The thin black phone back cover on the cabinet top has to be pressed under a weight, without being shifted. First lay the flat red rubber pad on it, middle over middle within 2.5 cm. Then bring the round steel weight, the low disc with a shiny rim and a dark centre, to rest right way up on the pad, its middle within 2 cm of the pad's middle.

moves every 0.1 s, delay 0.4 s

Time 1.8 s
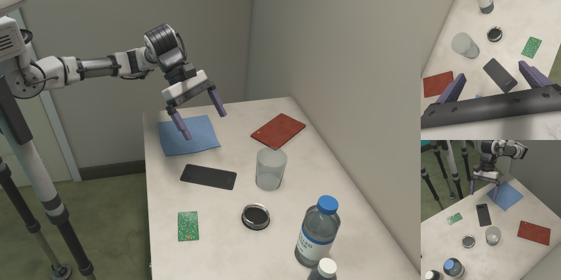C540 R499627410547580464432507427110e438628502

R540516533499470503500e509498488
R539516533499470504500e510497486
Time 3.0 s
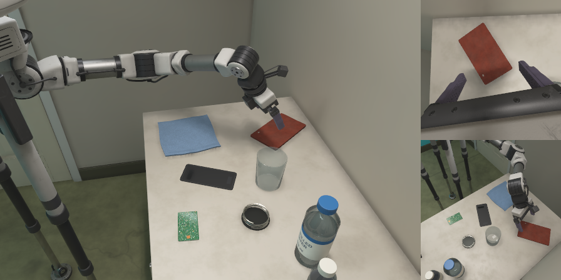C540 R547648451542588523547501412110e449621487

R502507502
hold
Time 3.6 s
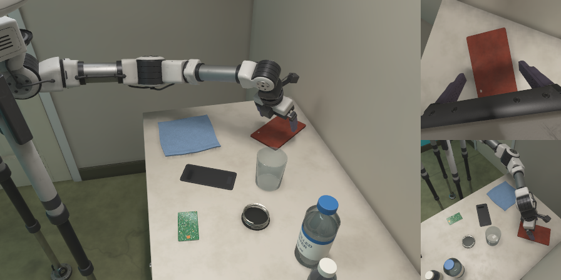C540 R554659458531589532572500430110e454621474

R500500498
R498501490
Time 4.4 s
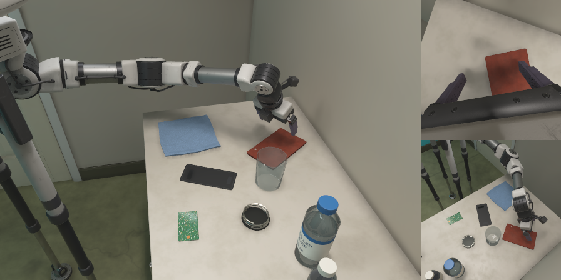C540 R553660453532589532571500430110e454621473

R504513501
R504512505
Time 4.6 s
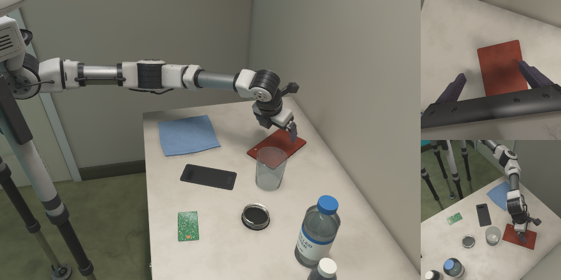C540 R552661446532589531570500429110e454622471

R504511504
R503508503
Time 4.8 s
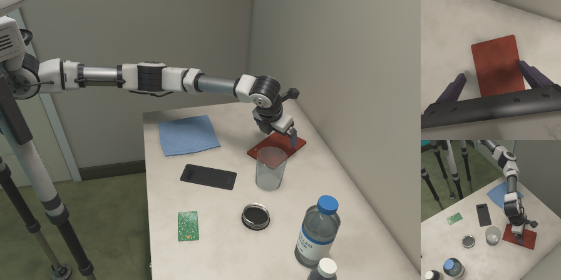C540 R553664444532589531570500428110e455623468

hold
hold
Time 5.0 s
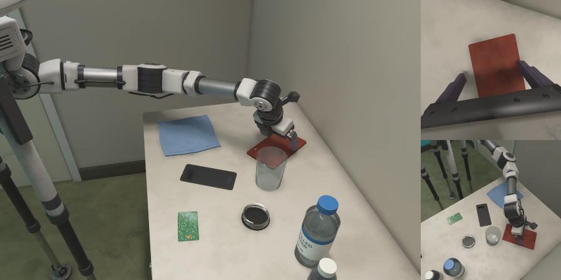C540 R553667445532589531570500428110e455624468

R501505502501500501500
hold
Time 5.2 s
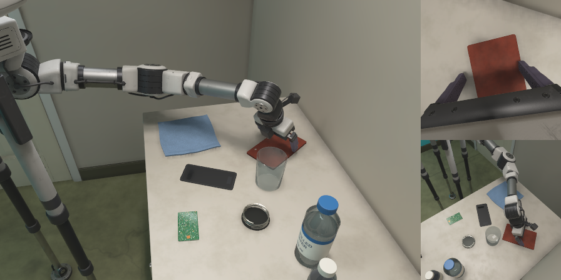C540 R554668445533589531570500428110e455625467

hold
R500496502e501501496
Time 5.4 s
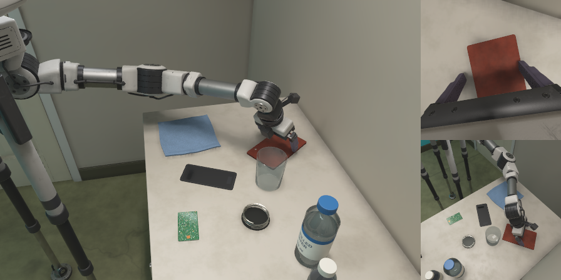C540 R554668445533589531569499428110e455625468

R500488500500499502500e501496495
R496482491499499502500
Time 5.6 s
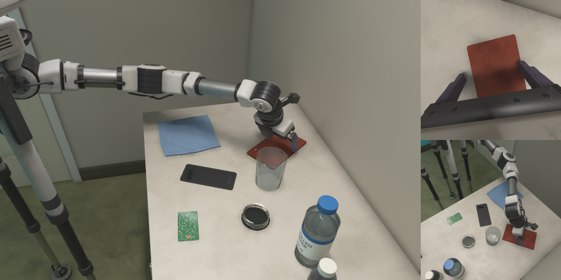C540 R554668445533589530569499428110e455625468

R491482481498500503500
R490490478
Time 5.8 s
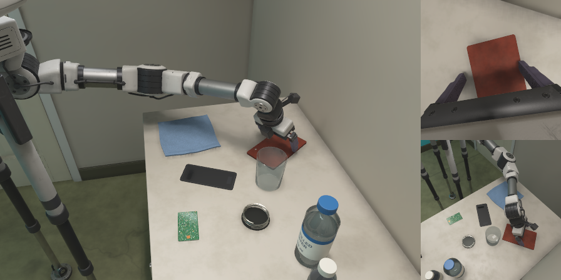C540 R554668445533589530569499428110e455625468

R493497482498500502500
R496500490
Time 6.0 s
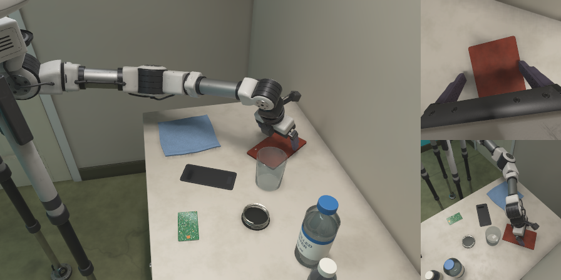C540 R554665445532590530569500428110e455625467

hold
hold
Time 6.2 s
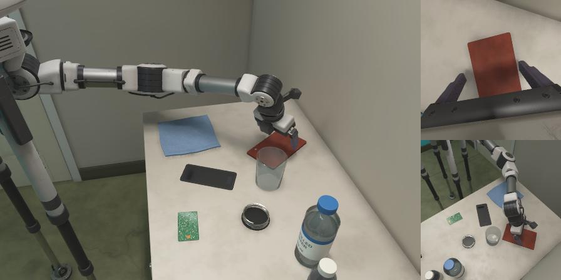C540 R552662441530591529569500428110e455623466

hold
R502507503
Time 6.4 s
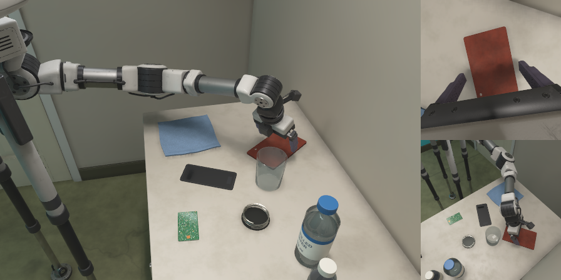C540 R551662438529592528569500428110e456623465

R504513505
R505516506
R504513504
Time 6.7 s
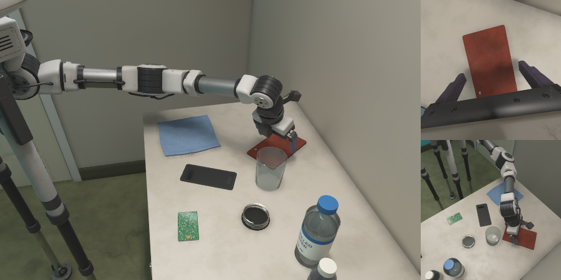C540 R551662437529592528569500428110e456623464

R503511503
R503510503
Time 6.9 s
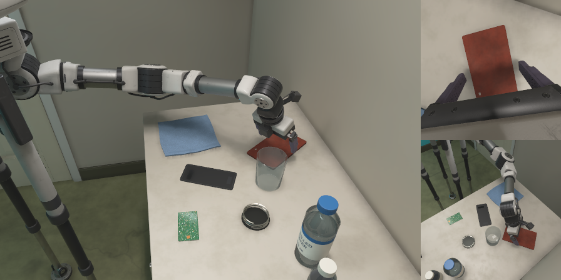C540 R551663438529592528569500428110e456623464

hold
R501502500
